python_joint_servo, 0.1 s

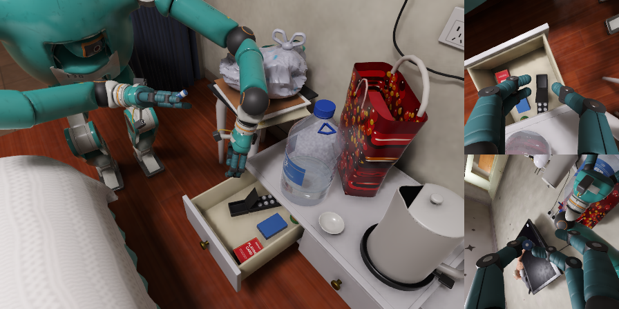R joints 120 32 -106 120 -35 -83 -15, 514 157 676, 75 65 11, -47 64 -60, 25, tips 0 -31 147, 12 29 147, -12 -8 135. L joints 73 60 -30 85 78 -84 8, 580 255 433, -6 -29 -96, -93 37 -5, 32, tips 0 25 145, 12 -24 146, -12 -24 146. Torso joints 143. Camera 1076 -22 1086, -60 34 -72, 51 86 -2
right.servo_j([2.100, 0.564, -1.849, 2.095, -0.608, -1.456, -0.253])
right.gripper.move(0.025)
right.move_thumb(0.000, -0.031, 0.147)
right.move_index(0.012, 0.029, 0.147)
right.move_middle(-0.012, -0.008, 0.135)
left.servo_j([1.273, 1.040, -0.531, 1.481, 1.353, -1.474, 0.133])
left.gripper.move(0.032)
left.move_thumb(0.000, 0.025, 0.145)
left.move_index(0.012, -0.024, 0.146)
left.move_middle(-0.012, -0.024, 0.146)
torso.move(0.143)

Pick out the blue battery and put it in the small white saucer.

right.servo_j([2.101, 0.563, -1.848, 2.095, -0.607, -1.457, -0.254])
right.gripper.move(0.009)
right.move_thumb(0.000, -0.020, 0.145)
right.move_middle(-0.012, -0.020, 0.126)
left.servo_j([1.288, 1.081, -0.456, 1.516, 1.515, -1.570, 0.088])
left.gripper.move(0.016)
left.move_thumb(0.000, 0.013, 0.141)
left.move_index(0.012, -0.014, 0.144)
left.move_middle(-0.012, -0.014, 0.144)
